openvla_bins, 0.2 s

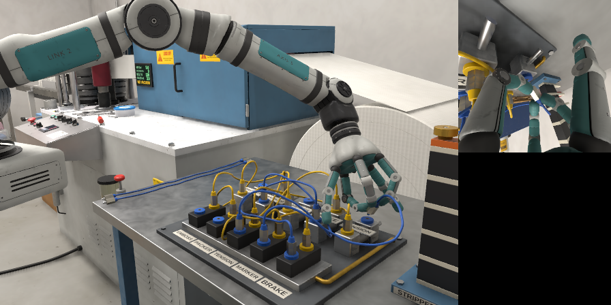R 279 109 754, 22 90 -37, 33 -43 -84, 21, tips 0 -18 132, 95 -31 143, 11 15 132, -11 15 132, -90 -29 144. Base. Camera 1189, -3 -97 -26

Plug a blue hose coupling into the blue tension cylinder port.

127 133 129 128 128 128 9 128 130 128 128 128 128 130 126 128 126 127 129 128 128 128 128 128 128
